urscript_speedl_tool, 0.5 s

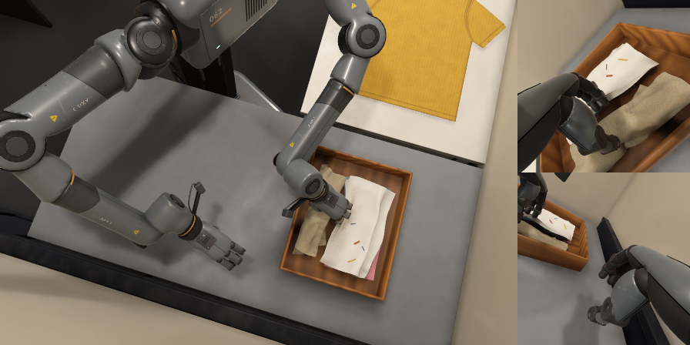R -80 1038 18, 22 97 -10, 74 -23 -63, 50, tips 17 13 124, 27 80 124, 6 80 124, -16 80 121. L 188 1092 115, -2 100 4, -89 -4 45, 54, tips 17 -11 123, 27 -82 125, 6 -82 125, -16 -82 121. Base. Camera 1165, 0 98 20, 100 0 0

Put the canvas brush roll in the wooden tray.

speedl(in_tool([0.000, 0.000, 0.000, 0.00, 0.00, 0.00]), a=5) # right
rq_move(121) # right
set_thumb([0.000, 0.000, 0.000]) # right
set_index([0.000, 0.000, 0.000]) # right
set_middle([0.000, 0.000, 0.000]) # right
set_ring([0.000, 0.000, 0.000]) # right
speedl(in_tool([-0.005, 0.012, -0.082, 0.05, 0.06, 0.03]), a=5) # left
rq_move(110) # left
set_thumb([0.000, 0.000, 0.000]) # left
set_index([0.000, 0.000, 0.000]) # left
set_middle([0.000, 0.000, 0.000]) # left
set_ring([0.000, 0.000, 0.000]) # left
set_base([0.000, 0.000, 0.000])
